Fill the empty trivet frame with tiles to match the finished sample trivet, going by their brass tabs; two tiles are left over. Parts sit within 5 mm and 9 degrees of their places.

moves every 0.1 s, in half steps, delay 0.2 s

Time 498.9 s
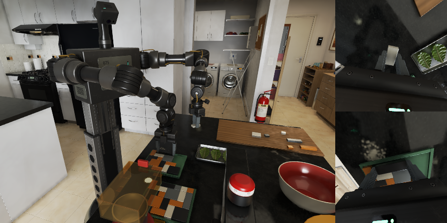C522 R496646459500600500595500468077e460541424 L542628504500600500536500407025e554534557

R497502494
hold
R499504496500500500500
R499508496
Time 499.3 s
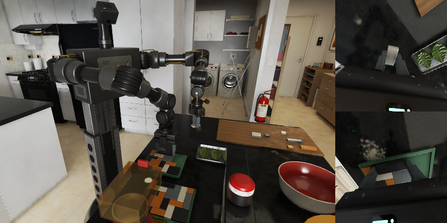C522 R496647458500600500595500468077e459542424 L542628504500600500536500407025e554534557

R500508498
R500506500500500500510
R498504500500500500505
hold
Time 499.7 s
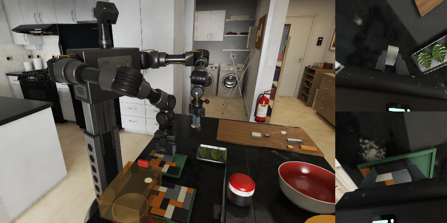C522 R496648458500600500595500468077e459543424 L542628504500600500536500407025e554534557

hold
hold
hold
R500498500
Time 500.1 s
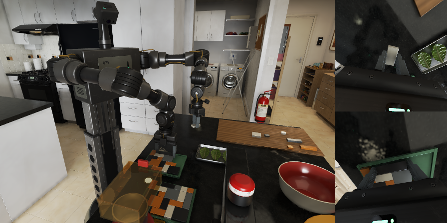C522 R495649458500600500595500468082e459543424 L542628504500600500536500407025e554534557

R500494500501500504500
R500488500503500508500
R500486502504500510500
R498488502504500510500
R496494501
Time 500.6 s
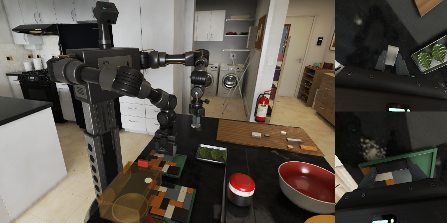C522 R496647458496600502595505468082e460542425 L542628504500600500536500407025e554534557

R492498499
R486500502
R481500505
R481500507
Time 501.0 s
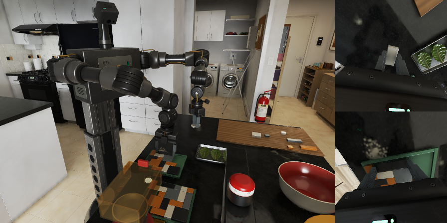C522 R494646459493600503594507468082e460541424 L542628504500600500536500407025e554534557

R485500504
hold
hold
R502498500
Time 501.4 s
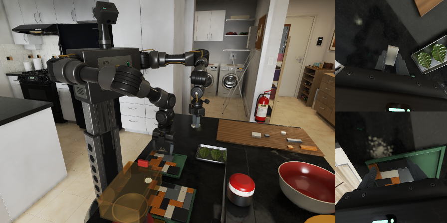C522 R491646459493600503594507468082e459541423 L542628504500600500536500407025e554534557

R504496499 L495500497
R506488499 L479500485500492500500
R503476495 L461504470500482500500
R490454473500500498500 L437506449500474500500e490506435
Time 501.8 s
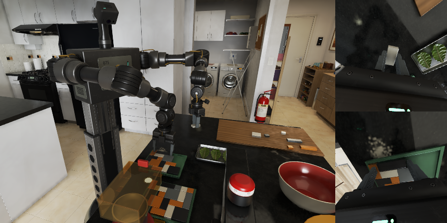C522 R492645459493600503594507468082e459541423 L541628503500600500538500408025e554534556

R473440446499500496500 L423508433500466500500e485510415
R461448417497500496500 L419508422500464500500e477514404
R452466402499500496500 L424510413500462500500e470516397
R450482399499500496500 L435510409500462500500e463514396
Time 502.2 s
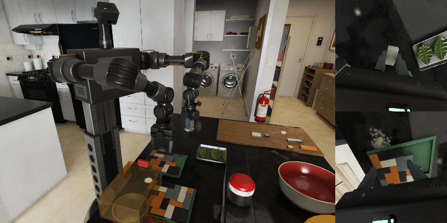C522 R489636453495600502595505468082e456535418 L529630493500600500555500416025e552535545

R452486398499500494500 L447510405500462500500e455500396
R452488398497500496500 L456510400500464500500e448498399
R450486399497500496500 L465508396498464500500e447502407
R447488397 L473510393498462500500e443514418
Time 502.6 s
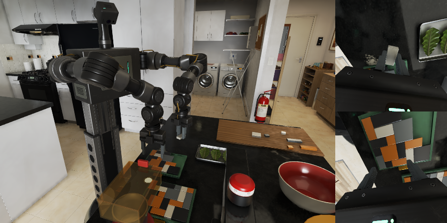C522 R479632432499600501595502468082e443528402 L516632474500600501575500433025e544538524

R450488401 L485510393498462500500
R455490410 L491516406500468500500
R464490425 L498522425500474498500
R473492446 L501528455498480498500
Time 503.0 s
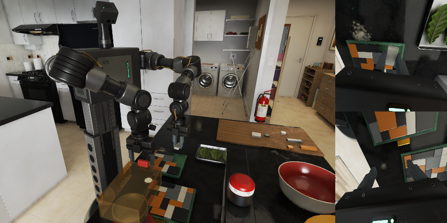C522 R468630409500600500595500468082e423524387 L511635450499600501590501457025e529541502

R482494464e464512479 L501528480498486498500
R491496483 L504518497498492500500
L502508502
L502500502500500500500
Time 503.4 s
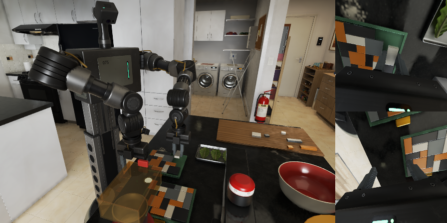C522 R464628401500600500595500468082e417524384 L511639444500600500594500467025e524545498

hold
hold
hold
hold
R500500502
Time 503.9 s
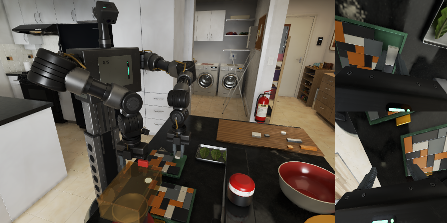C522 R464629401500600500595500468082e416525383 L511640444500600500595500467025e524546498

hold
R500500502
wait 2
L498516500
L498530500
L498534500
L500528500
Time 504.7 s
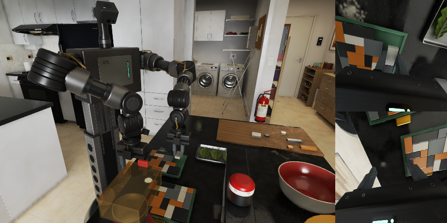C522 R464629401500600500595500468082e416525383 L511641444500600500595500467025e524546498

L500522500
L500516500
L497510496
L497504494
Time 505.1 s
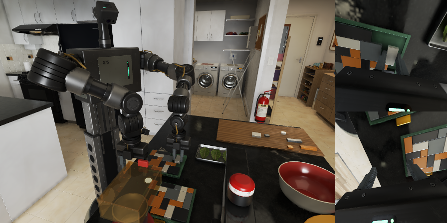C522 R464629401500600500595500468082e416525383 L511647444500600500595500467025e522551497

L497502494
hold
L500502500
L500502502500500500510
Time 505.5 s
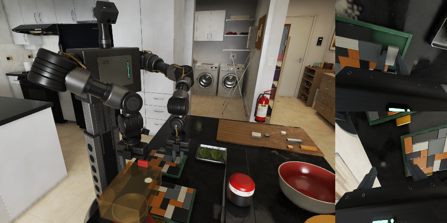C522 R464629401500600500595500468082e416525383 L511648443500600500595500467025e521552496

L500500502500500500505
hold
hold
L500500500500500502500
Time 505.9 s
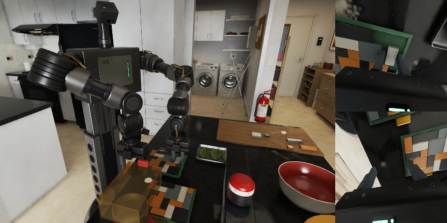C522 R464629401500600500595500468082e416525383 L511649443500600500595500467030e521552496

L500494500504500510500
L500488500507500519500
L502486502508498525500
L500490502508500527500
